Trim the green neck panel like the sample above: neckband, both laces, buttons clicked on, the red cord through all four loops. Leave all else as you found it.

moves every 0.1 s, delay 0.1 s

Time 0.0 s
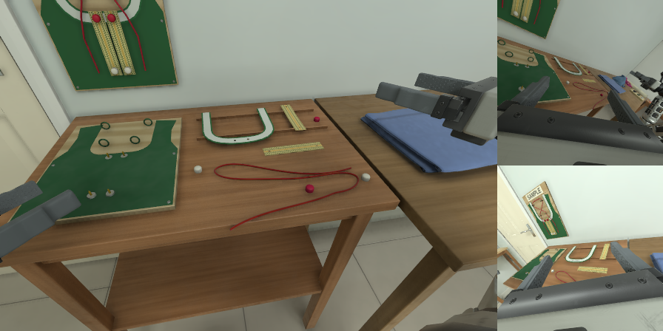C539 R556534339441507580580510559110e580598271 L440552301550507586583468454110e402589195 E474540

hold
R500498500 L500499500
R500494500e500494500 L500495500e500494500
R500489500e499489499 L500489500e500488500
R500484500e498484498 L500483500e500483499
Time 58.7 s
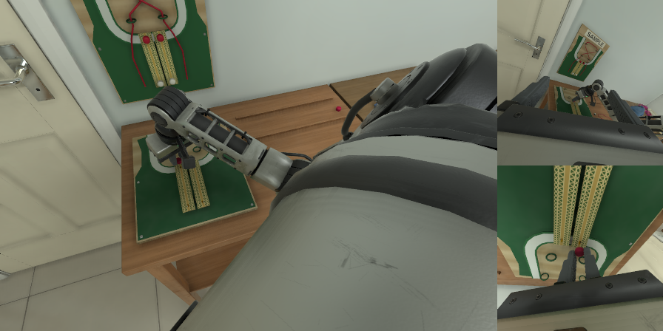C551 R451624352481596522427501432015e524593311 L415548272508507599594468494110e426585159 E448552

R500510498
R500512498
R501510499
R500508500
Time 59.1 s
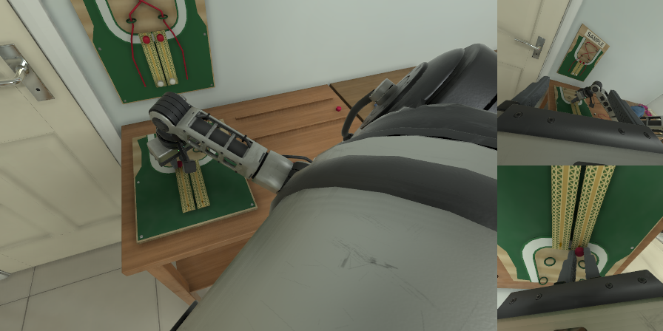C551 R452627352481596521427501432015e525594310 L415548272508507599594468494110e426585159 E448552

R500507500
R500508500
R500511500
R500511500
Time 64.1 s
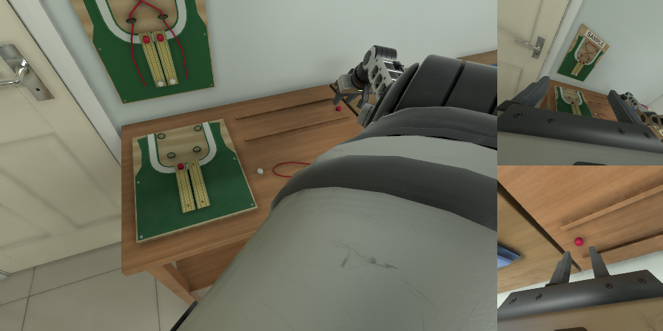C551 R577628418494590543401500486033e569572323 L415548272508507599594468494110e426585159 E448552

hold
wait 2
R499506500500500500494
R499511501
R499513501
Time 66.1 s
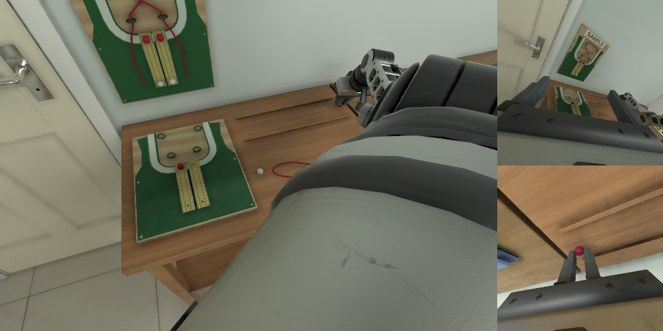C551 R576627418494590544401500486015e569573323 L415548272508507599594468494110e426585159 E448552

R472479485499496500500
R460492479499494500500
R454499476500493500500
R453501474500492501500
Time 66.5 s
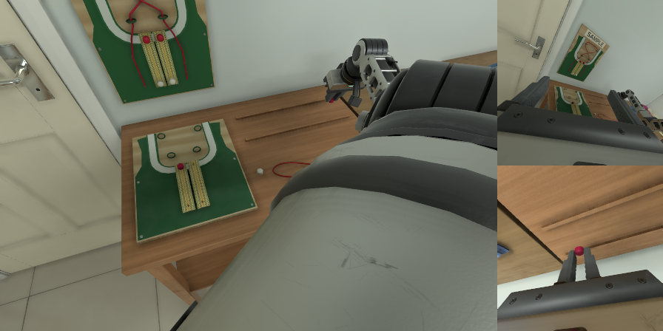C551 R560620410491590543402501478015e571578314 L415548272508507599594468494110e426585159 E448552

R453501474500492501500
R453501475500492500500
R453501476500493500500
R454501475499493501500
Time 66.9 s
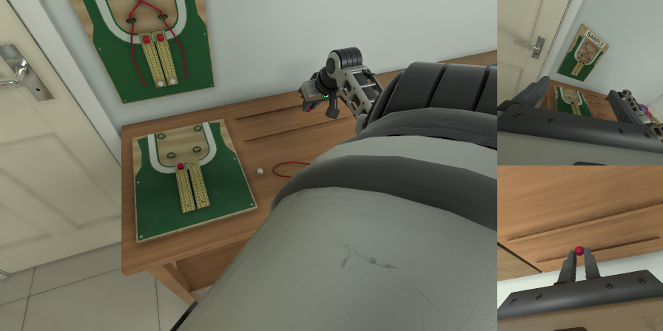C551 R540620399486590542406501467015e569584308 L415548272508507599594468494110e426585159 E448552

R453500475499492501500
R453500475500492500500
R453501475500493500500
R454501475500493500500
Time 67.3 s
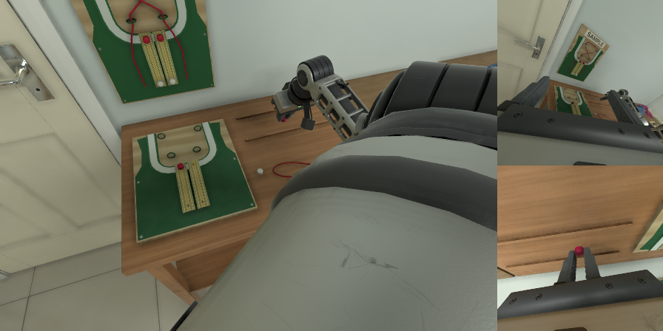C551 R522620389482590540409500458015e566587306 L415548272508507599594468494110e426585159 E448552

R454500475500493500500
R454500475500492501500
R454501475500492501500
R453501475500493500500
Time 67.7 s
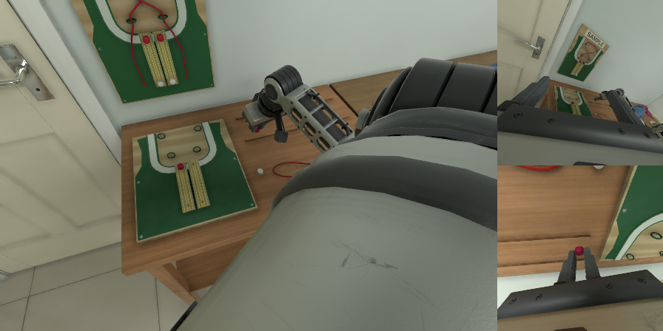C551 R502620378477590538414500448015e561590305 L415548272508507599594468494110e426585159 E448552

R453501475500493500500
R454500475500493500500
R454500474499493500500e473508499
R455501475499492500500
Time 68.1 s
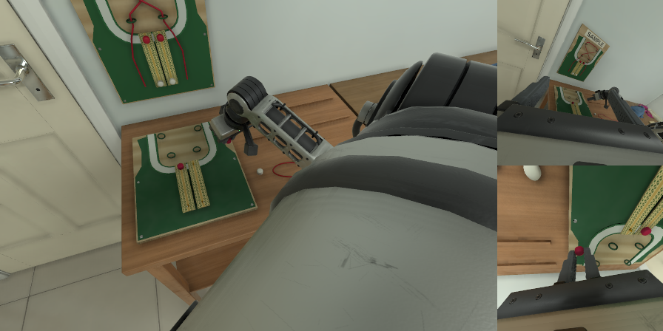C551 R479620365473590535421500439015e548594305 L415548272508507599594468494110e426585159 E448552

R456502476500493501500
R459502478500494501500
R469505483500496500500
R481508489500498500500
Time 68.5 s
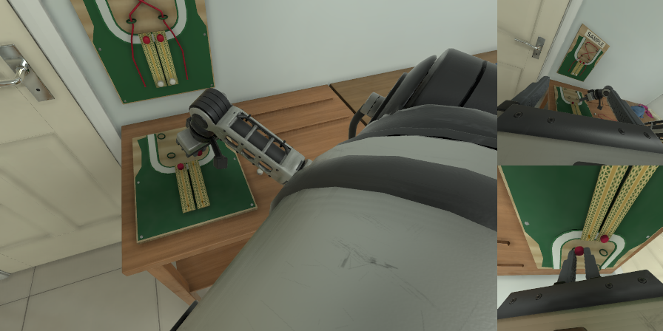C551 R463621357470590533427500432015e540596305 L415548272508507599594468494110e426585159 E448552

R491506495
hold
hold
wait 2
R501506500
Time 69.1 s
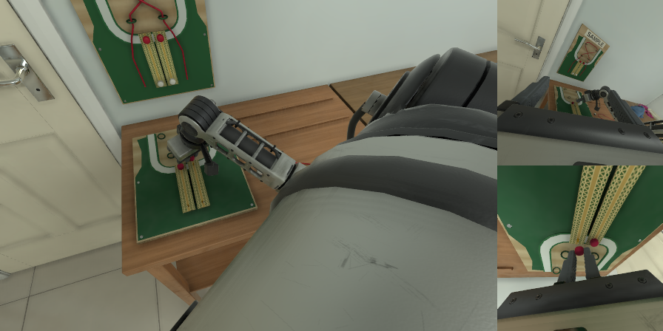C551 R459623355469590532427500432015e536597304 L415548272508507599594468494110e426585159 E448552

R501511500
R500512499
R500510500
R500509500
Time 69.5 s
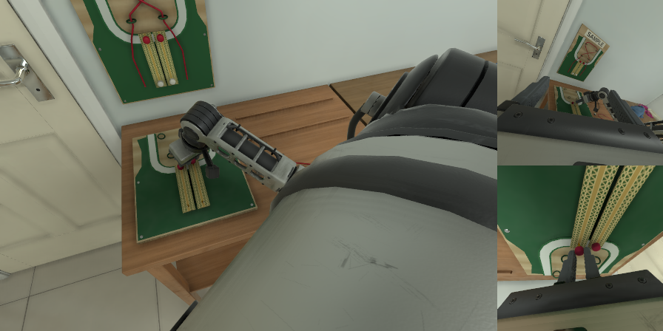C551 R460627355469590532427500432015e537597303 L415548272508507599594468494110e426585159 E448552

R500509500
R500510500
R500510501
R500510501
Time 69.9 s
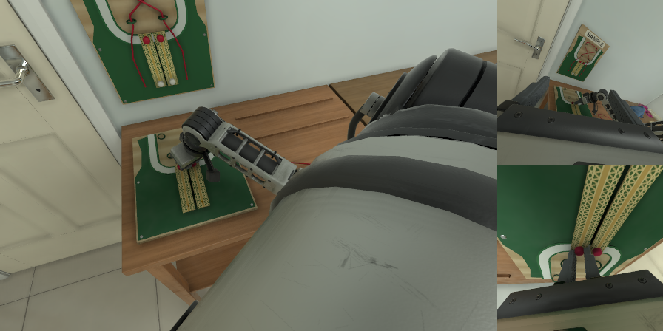C551 R459629355469589533427500432015e537598303 L415548272508506599594468494110e426585159 E448552

hold
hold
R500504501
R500499501
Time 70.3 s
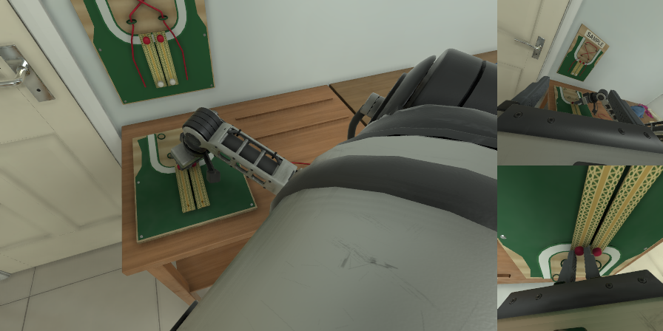C551 R459629355469589533427500432015e538598303 L415548272508506599594468494110e426585160 E448552

R500498501
hold
hold
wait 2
R500500500
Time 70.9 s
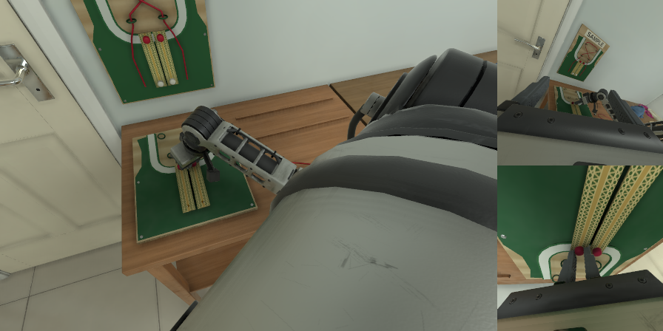C551 R460629355470590532427500431015e538597302 L415548272508507599594468494110e426585159 E448552

hold
hold
hold
R500500500500500500512
hold
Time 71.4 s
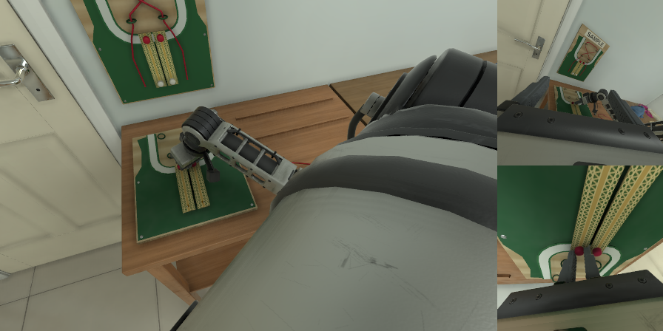C551 R460629355469589533427500432015e538597302 L415548272508507599594468494110e426585159 E448552

hold
hold
R500496500
R500486500
R506477500500499500506
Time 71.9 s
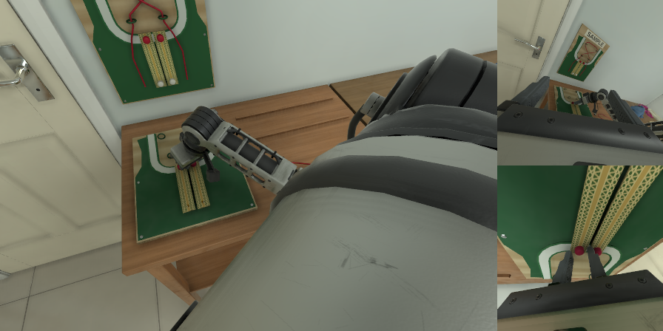C551 R460628355469589533427500432027e538597302 L415548272508507599594468494110e426585159 E448552

R519476500500497499500
R533482500499496499500
R545491500499495499500
R552498500499493499500
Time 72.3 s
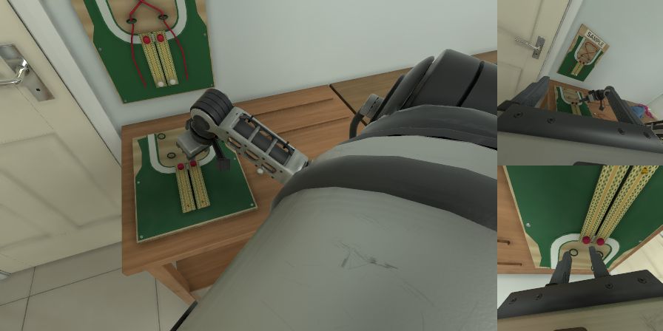C551 R470619355469590531430500428033e548595304 L415548272509507599594468494110e426585159 E448552

R554501501499493499500
R554501501500493499500
R555501501500493498500
R555501501499493498500e539482480
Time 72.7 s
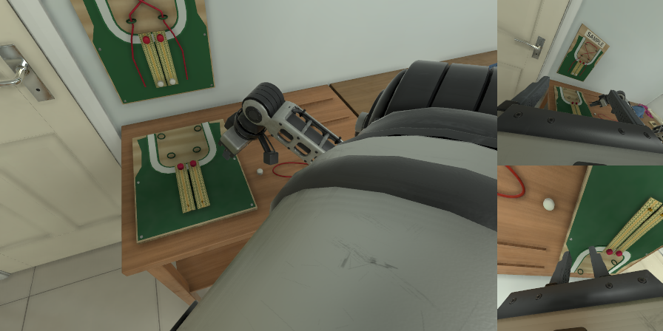C551 R490619355467590527437500422033e565590300 L415548272509507599594468494110e426585159 E448552

R554501501499493499500e534483478
R554502501499493499500e531482477
R555502501499493498500
R555501501500493498500
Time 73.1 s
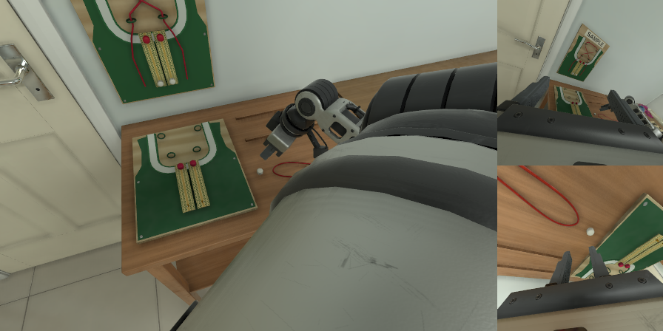C551 R517619355466591522447500415033e584580288 L415548272509507599594468494110e426585159 E448552

R554501501500493499500
R555502501499494499500
R555501502499493498500
R555501501499493498500
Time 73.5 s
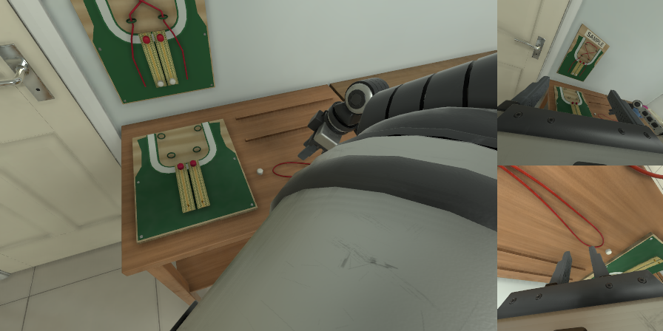C551 R541620356465592517456500410033e591572280 L415548272509507599594468494110e426585159 E448552

R555501501500493498500e502497490
R555502501500493499500e499501493
R554502501499493499500e501499499
R554501501499493498500e500500504
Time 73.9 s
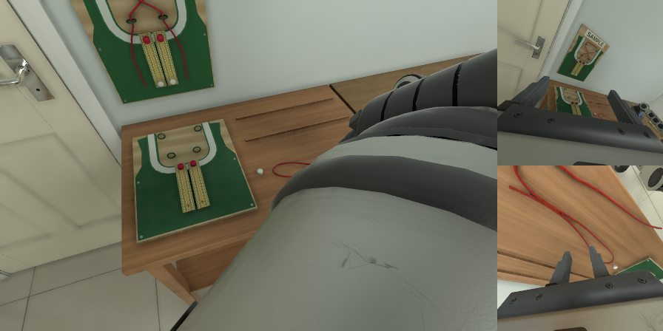C551 R566620356465593513466500406033e593571278 L415548272508507599594468494110e426585159 E448552

R554501501500493498500e503496507
R554503501500493498500e506490510
R551506501499493498500
R542510501499495498500
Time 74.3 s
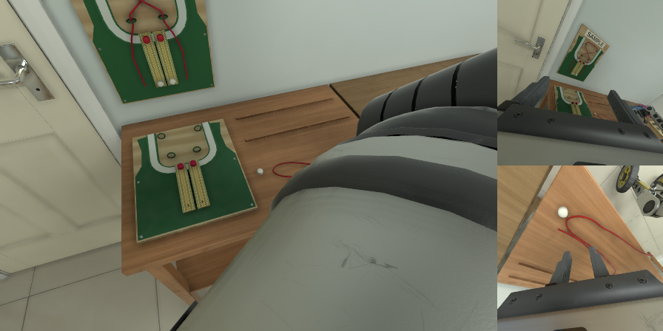C551 R589621357466594509476500403033e595567282 L415548272508507599594468494110e426585159 E448552

R523517500500497499500
R507518500
hold
R500503500
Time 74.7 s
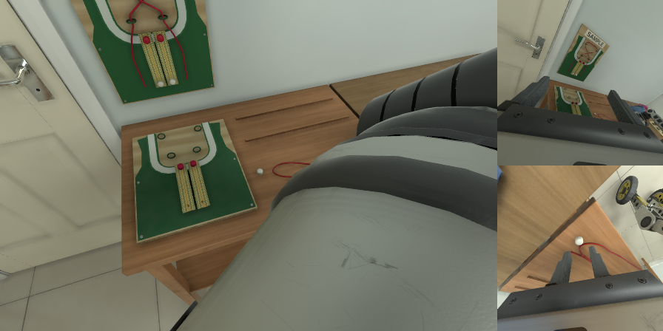C551 R598627357466594507480500402033e594567285 L415548272508507599594468494110e426585159 E448552

hold
hold
hold
R500507500500500500494
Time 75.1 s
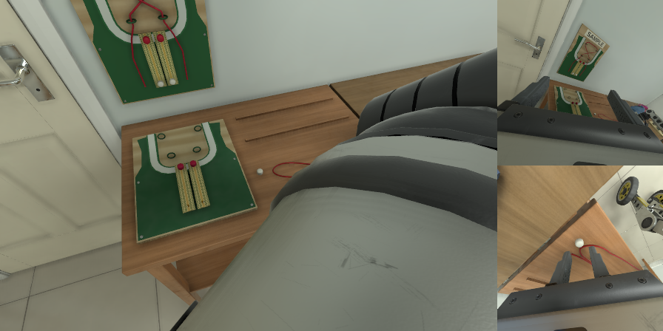C551 R598628357467594507480500402033e594568285 L415548272508507599594468494110e426585159 E448552

R500513499
R500515499
R500513499
R500507500
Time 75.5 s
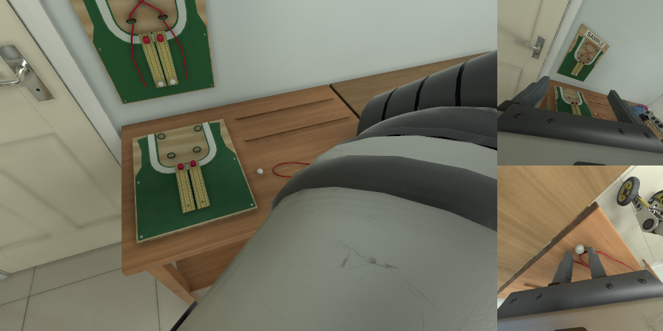C551 R598633356466594507480500402027e593569285 L415548272508507599594468494110e426585159 E448552

R500502500
hold
R500500500500500500472
hold
hold
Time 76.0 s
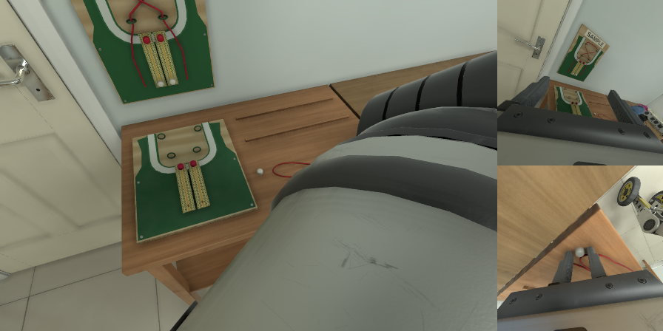C551 R598634356467594507480500402016e593570285 L415548272508507599594468494110e426585159 E448552

hold
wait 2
R500490500
R499479500
R493471501500501500500
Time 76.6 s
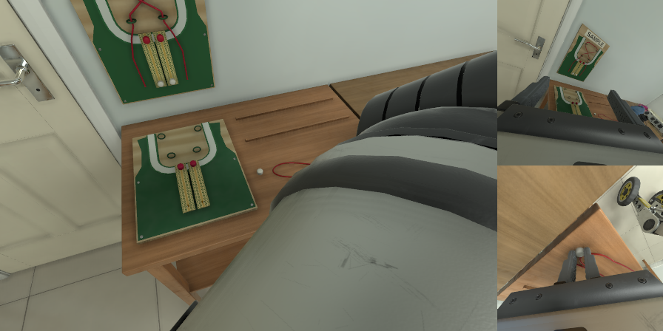C551 R598632356466594507480500402015e593569285 L415548272508507599594468494110e426585159 E448552

R484469501499502500500
R469478503499504500500
R456491504500506500500
R449499505500506501500
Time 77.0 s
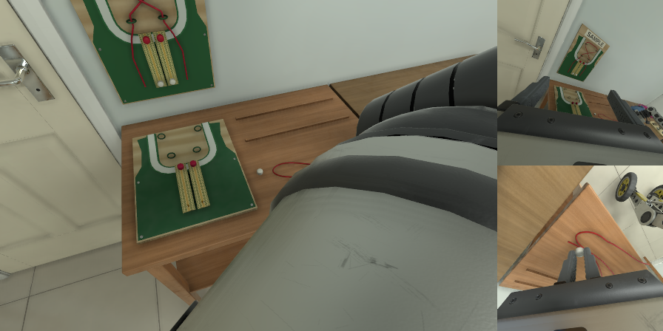C551 R588620357468594508475500403015e594568281 L415548272508507599594468494110e426585159 E448552

R448501505500506501500
R448501505500506500500
R448500505500506500500
R448500505500506500500
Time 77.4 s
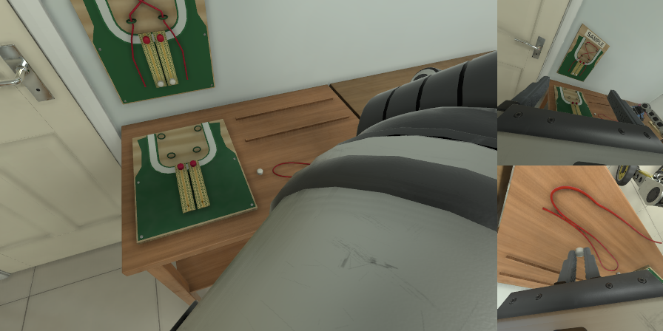C551 R565621359469594511467500406015e590574282 L415548272508507599594468494110e426585159 E448552

R449501506500506501500
R449501505500507501500
R448500505500507500500
R448500505500506500500
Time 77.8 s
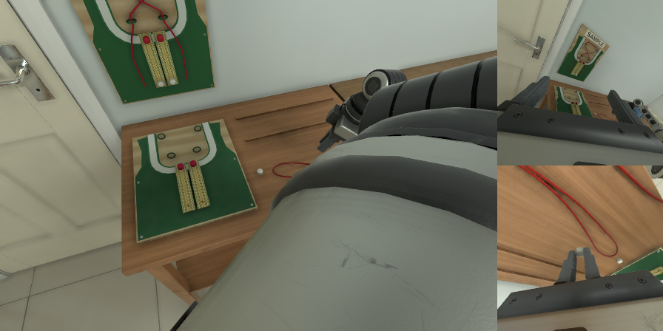C551 R543621362469594514457500410015e585579288 L415548272508507599594468494110e426585159 E448552

R449500505500506500500
R449500502500506501500
R449500499500507501500
R449500496500507500500
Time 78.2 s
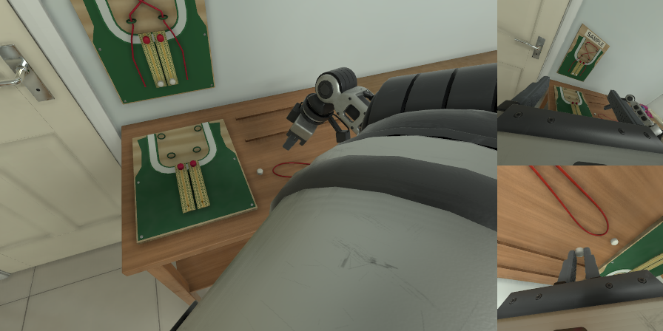C551 R523621363471594517450500413015e579582295 L415548272508507599594468494110e426585159 E448552

R449501492500507500500e471515514
R450501486500506500500e470516509
R453500481500506500500e470516505
R456500476500506501500
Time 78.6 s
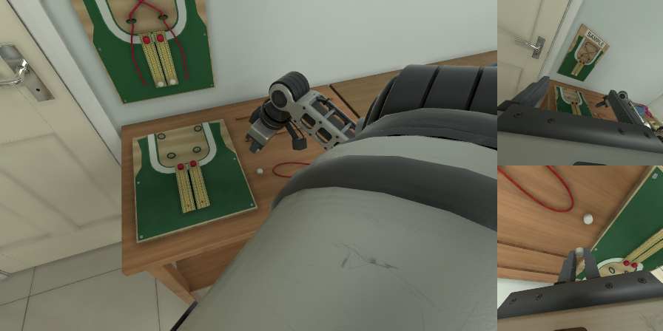C551 R501621360473594520442500419015e567588302 L415548272508507599594468494110e426585159 E448552

R458501471500506501500
R462500465500506500500
R466500461500505500500
R469501459499505500500
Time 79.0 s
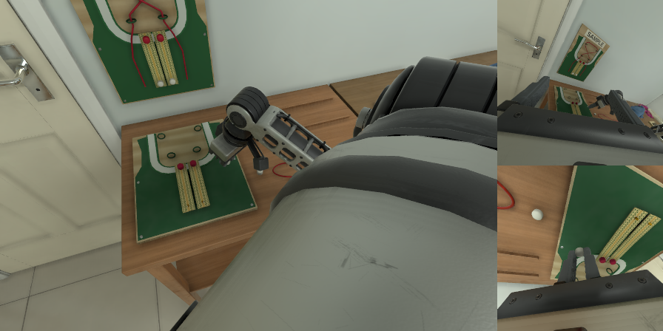C551 R481621345475594523434500425015e552596299 L415548272508507599594468494110e426585159 E448552

R470501459499505500500
R470501461500505501500
R472502464500504501500
R477505475
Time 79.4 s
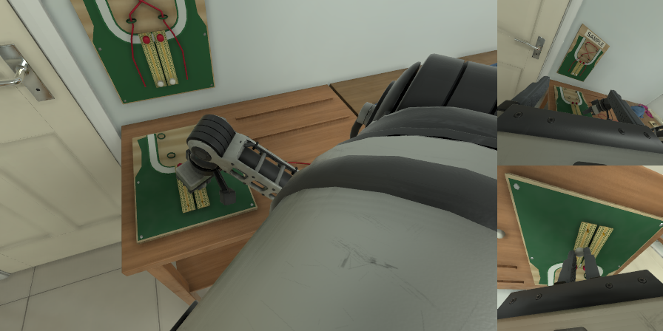C551 R469621330476594524429500430015e544599294 L415548272508507599594468494110e426585159 E448552

R484508487
R491506495500501500500
hold
hold
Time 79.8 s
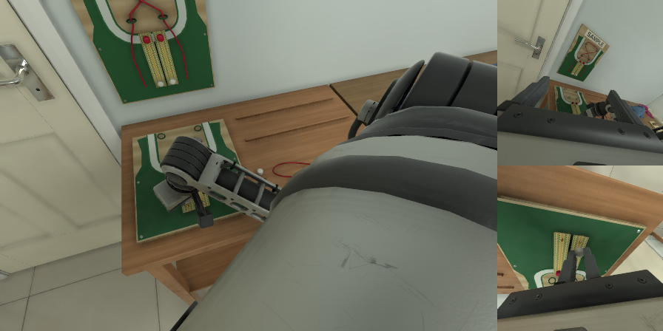C551 R462624322476594525427500432015e538601290 L415548272508507599594468494110e426585159 E448552

hold
hold
R501506500
R501511500
R500511500
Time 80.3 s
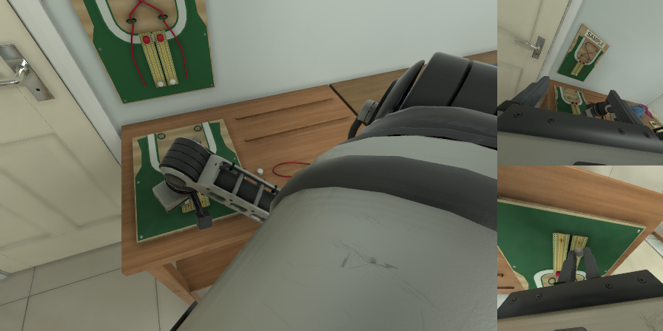C551 R462625322477594525427500432015e538601290 L415548272508507599594468494110e426585159 E448552

R500509500
R500508500
R500509500
R500510500
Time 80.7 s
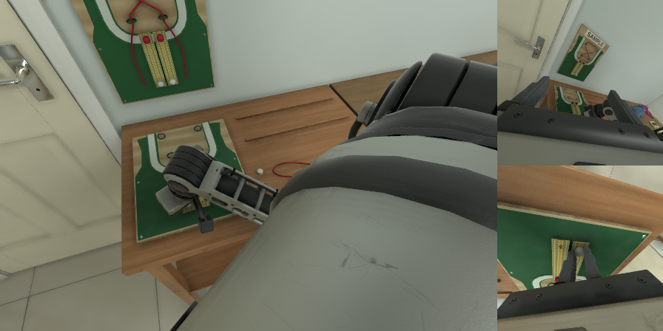C551 R462628322476594525427500432015e540601289 L415548272508507599594468494110e426585159 E448552

R500509501
R500509501
hold
hold
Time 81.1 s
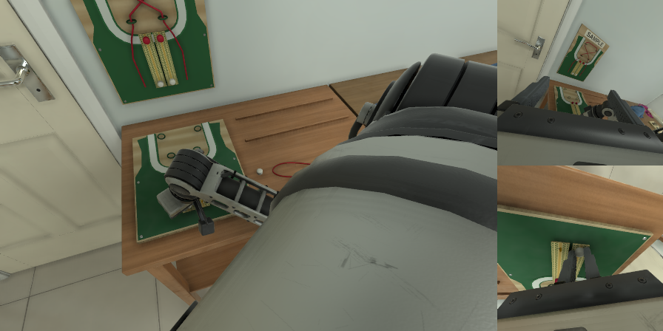C551 R461629322476594526427500432015e540601289 L415548272508506599594468494110e426585160 E448552

R500504501
R500500501
R500499501
hold
R500498501
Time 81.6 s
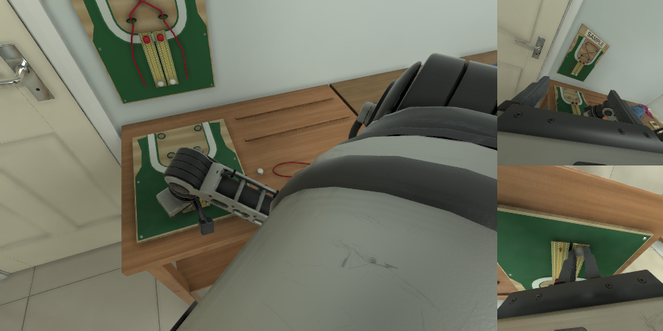C551 R462629322477594525427500432015e540601289 L415548272508507599594468494110e426585159 E448552

hold
hold
R500500500
hold
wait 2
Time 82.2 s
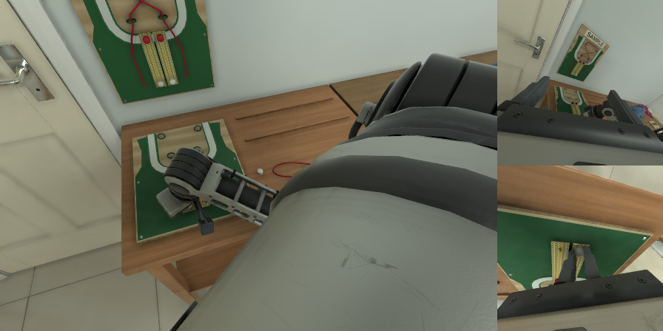C551 R462629322476594525427500432015e540601288 L415548272508507599594468494110e426585159 E448552

R500500500500500500513
hold
hold
hold
R500497500
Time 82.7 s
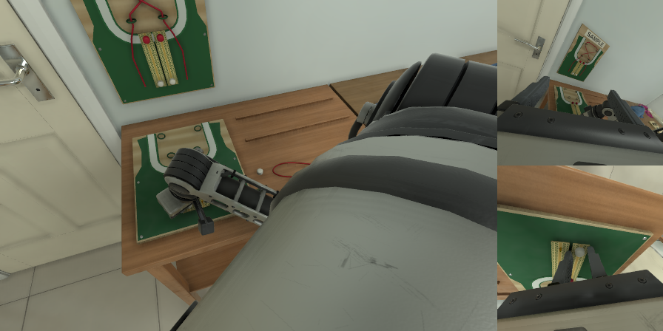C551 R462629322476594525427500432028e540601288 L415548272508507599594468494110e426585159 E448552

R500487500
R502479504500500500506
R507476512500501499500
R513480523499502499500
